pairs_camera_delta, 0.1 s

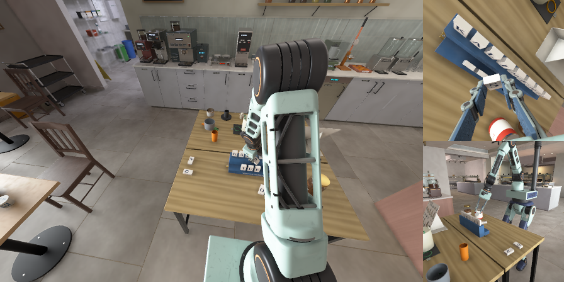R 246 94 813, 27 43 86, 65 -74 17, 31. Base. Camera 821, 0 -70 -71

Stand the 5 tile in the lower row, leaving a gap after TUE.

position x=+21 y=+8 z=+2 rotation rx=+1.5 ry=+1.4 rz=+9.2 grip=-10 | base forward=+0 left=+0 turn_left=+0.0
